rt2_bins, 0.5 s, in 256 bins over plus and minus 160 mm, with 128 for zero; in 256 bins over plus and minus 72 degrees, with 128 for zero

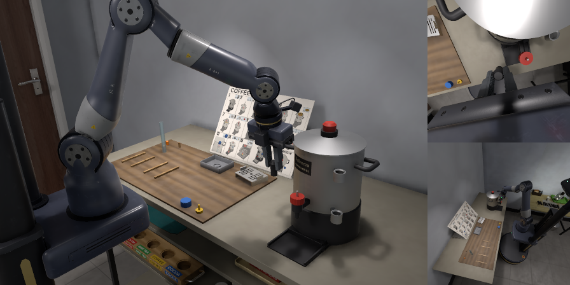R 410 -330 1016, 17 1 -98, -1 -100 -1, 21. Base. Camera -332 -892 1460, 64 67 -38, 71 -70 -6

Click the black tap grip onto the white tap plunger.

0 132 74 132 128 128 128 255 128 128 128
